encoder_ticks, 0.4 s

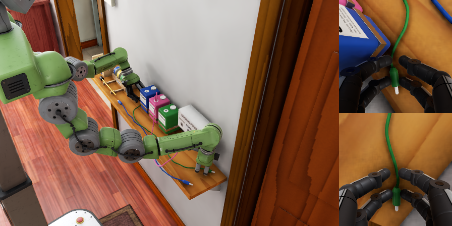R joints 28 18 32 45 154 116 84, 563 -390 19, 11 18 -98, 85 49 19, 10, tips 19 -14 147, 18 12 147, -18 15 147, -18 -12 147. L joints 13 44 4 36 64 -105 -39, 654 192 23, 8 -51 -86, -53 71 -47, 8, tips 19 12 146, 18 -13 146, -18 -14 146, -18 13 146. Torso joints 744. Base. Camera -204 -1043 1140, 51 58 -63, 76 -65 1
2365,2254,2411,2562,3802,3362,3008,10,19,-14,147,18,12,147,-18,15,147,-18,-12,147,2191,2551,2092,2453,2776,857,1601,8,19,12,146,18,-13,146,-18,-14,146,-18,13,146,744,0,0,2048

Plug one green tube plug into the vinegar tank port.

2365,2235,2427,2570,3782,3383,2993,0,19,-6,147,18,4,147,-18,15,146,-18,-12,147,2191,2470,2159,2520,2771,792,1701,0,19,4,146,18,-5,146,-18,-13,147,-18,11,146,744,0,0,2048
